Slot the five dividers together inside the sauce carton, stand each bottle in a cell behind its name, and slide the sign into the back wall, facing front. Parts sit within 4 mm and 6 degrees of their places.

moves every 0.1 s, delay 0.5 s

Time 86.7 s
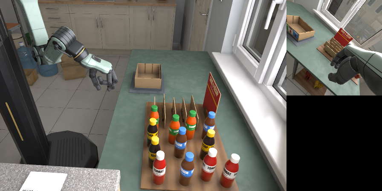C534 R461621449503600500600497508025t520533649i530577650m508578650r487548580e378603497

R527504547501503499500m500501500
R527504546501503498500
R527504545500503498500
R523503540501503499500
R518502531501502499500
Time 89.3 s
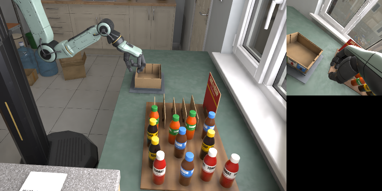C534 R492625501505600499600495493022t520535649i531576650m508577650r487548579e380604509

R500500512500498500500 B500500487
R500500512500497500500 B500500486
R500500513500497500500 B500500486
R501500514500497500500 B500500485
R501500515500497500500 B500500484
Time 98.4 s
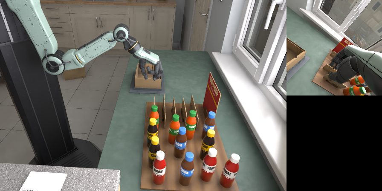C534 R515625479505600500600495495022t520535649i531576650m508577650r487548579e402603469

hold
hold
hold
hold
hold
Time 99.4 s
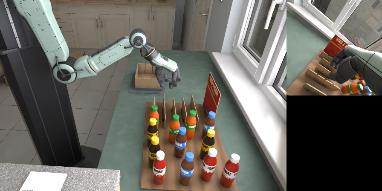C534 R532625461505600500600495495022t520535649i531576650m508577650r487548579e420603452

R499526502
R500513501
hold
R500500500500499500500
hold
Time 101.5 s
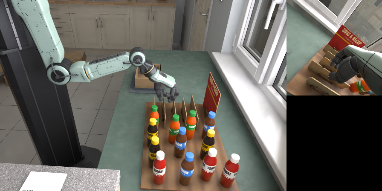C534 R531644460505600500600495496022t520535649i531576650m508577650r487548579e413604451

R500511500t500505500i500494500m500495500
R500504500t500505500i500494500m500495500
Rt499505500m500495500
Rt500501500i500497499m500498500
Rt500506498i499495498m500499499
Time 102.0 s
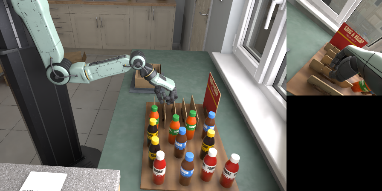C534 R531650460505600500600495496009t520542649i530569650m508571650r487548579e412604451

R500498499t501511495i498494497m500497497r500500497
R500487500t501514495i498492497m500496497r500500496
R500473502
R499461509r500500497
R497457518m499495498r500500497
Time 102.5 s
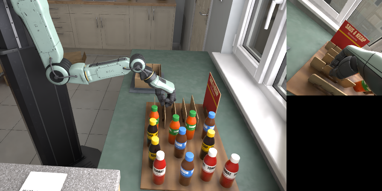C534 R531652460505600500600495496000t520545650i531564651m508565650r487548579e412604451

R495465532r500500497
R493478545r500501497
R492489551501500500500t502513496r500501497
R491494552
R491496553500500500500r500501497
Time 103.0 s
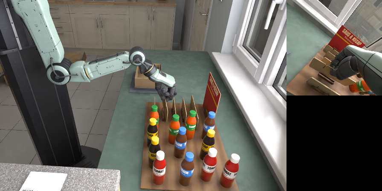C534 R531641462506600500600494496000t519547648i531563650m508565649r487548575e413604451

R492496553
R491497552
R491497552501500500500r500502499
R491497552
R491496552501500499500
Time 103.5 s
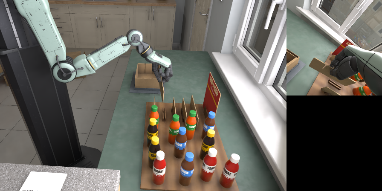C534 R527630485506600500600494495000t519547649i531563650m508565649r487549570e416603456

R491496552
R491496552
R491496552
R492498550
R494504537
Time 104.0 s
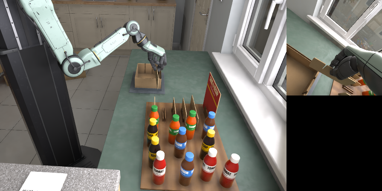C534 R522628515507600499600493495000t519547649i531563650m508565649r487552567e421601465

R496510522
R498508509
hold
R500500499500500499500
hold
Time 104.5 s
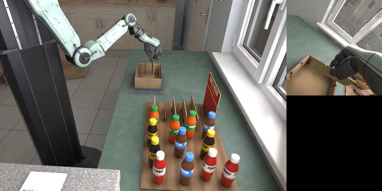C534 R518627544507600500600493494000t519547649i531563650m508565649r487552567e427596480

hold
hold
hold
R501500499500501500500
R502501499500502501500
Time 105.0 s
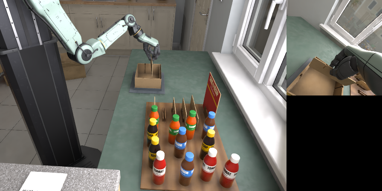C534 R517629549508600500600492494000t519547649i531563650m508565649r487552567e428595483

R502501499501503501500
R502501499501504500500
R502501499500504500500
R501501499500503500500
R501505499
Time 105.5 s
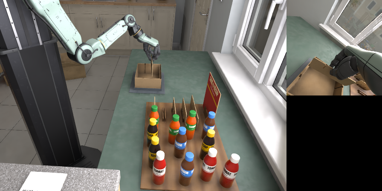C534 R517630549508600499599492493000t519547649i531563650m508565649r487552567e428595483

R500509500
R500510500t503513496i498492497m500496498
R500510500
R500506500
hold
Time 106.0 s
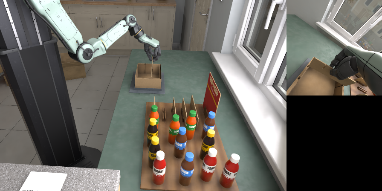C534 R518631549507600500599493487000t519547649i531563650m508565649r487552567e429594484

hold
hold
hold
hold
hold
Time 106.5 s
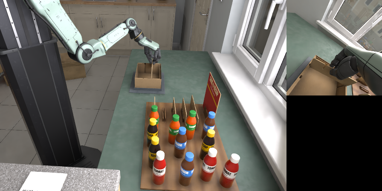C534 R518635549507600500599493487000t520547649i531563650m508565649r487552567e428595484

R500510499
R500520499
R500526499
R499529497
R499528497
R499527497
R499524498
R499524498t500513495i498493497m500496498
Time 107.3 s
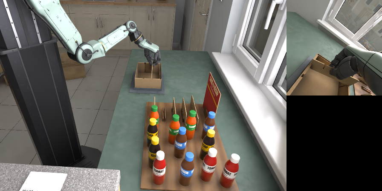C534 R518640550508600500599492487000t522547649i531563650m508565649r487552567e428595484

R499524498
hold
hold
hold
R498512497
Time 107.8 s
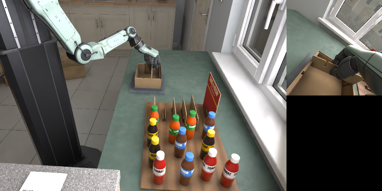C534 R518646549509600500599491488000t521546649i531562650m508564649r487552566e428595483

R498500497
R499488497
R499477498
R498470499
R499470500
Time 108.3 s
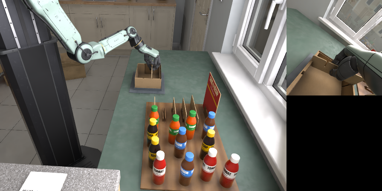C534 R519646549508600499599492488000t520546648i530562650m508564648r487552566e428595484

R501473501
R501478501
R500487500
hold
hold
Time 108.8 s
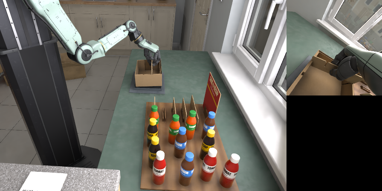C534 R518636549508600500599493487000t520546648i531562650m508565649r487552567e428595483

hold
R501500500
hold
hold
hold
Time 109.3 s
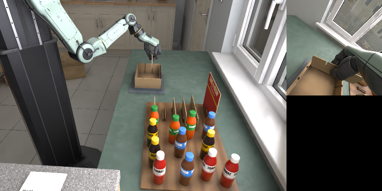C534 R518628549507600500599493487000t520546648i531563650m508565649r487552567e429594485

R492503500503500501500
R484506501507501501500
R476509501510501501500
R473512500512500501500
R480515500509500501500
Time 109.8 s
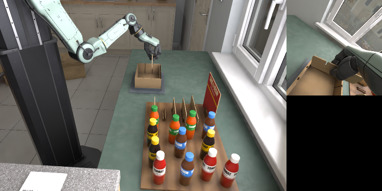C534 R518628549507600500599493487000t520546648i531563650m508565649r487552567e429594485

R489516500505500500500
R496511501
hold
hold
hold
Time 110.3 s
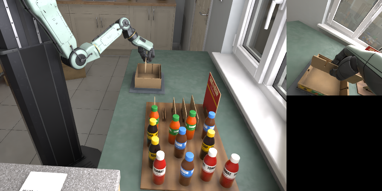C534 R508633550506599516599496486000t520546648i531563650m508565649r487552567e422599477

hold
Rt501513496m499495498
hold
hold
R500505499501500500500
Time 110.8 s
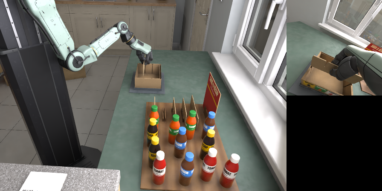C534 R506637550506598518599497486000t520546648i531563650m508565649r487552567e419600474

R500510499
R500512499
R501510500
R500507500
hold
hold
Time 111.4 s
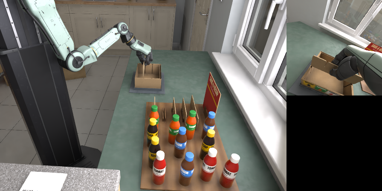C534 R506638550506598519599497486000t520546649i530563650m508565649r487552567e419600474

hold
hold
hold
hold
R500509500
R500519500
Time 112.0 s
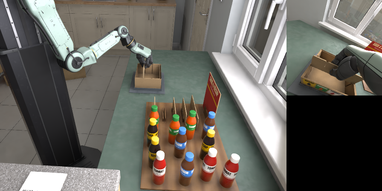C534 R506642550506598519599497486000t520546649i530563650m508565649r487552567e418600473

R500525500
R500526500
R500523500
R499519500
R499514499
R500509499
R500505500
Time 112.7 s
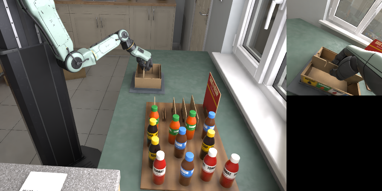C534 R506649550506598519599497486000t520546649i530563650m508565649r487552567e418601473

hold
hold
hold
R500501500t500507498i499497499m500497499
R500500500t500501500i500500501m500499500
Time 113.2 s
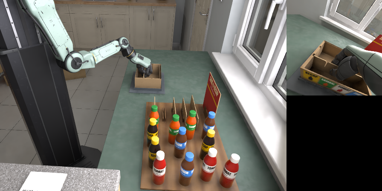C534 R506659550506598519599497486000t520546649i530562650m508565649r487552567e418601472

Rt500499500i500501500m500501500
R500500500
Rt500499499i500501499m500501499
Ri500502500m500502500
R500497500t500495500i500505500m500506500r500500501
R500494500t500492500i500511500m500509501r500498505
R500488500i500511500m500508501r500499506
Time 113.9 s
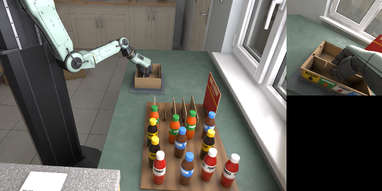C534 R506658550506598519599497486001t520545649i531563651m508565649r487552567e418601472

R500482500i500507500r500499506
R500479500r500499506
R500478500m500501500r500498505
R500476500r500498504
R502475497t499500500
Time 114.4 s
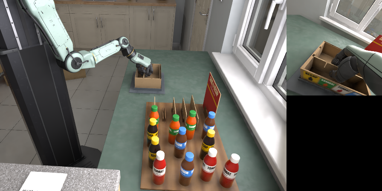C534 R506657550506598519599497486011t520540648i530569650m508571649r487551569e418601472

R511480483499500500500
R522487467498499500500r500500501
R529494458497499500500
R531499456497499500500
R531500455497499500500
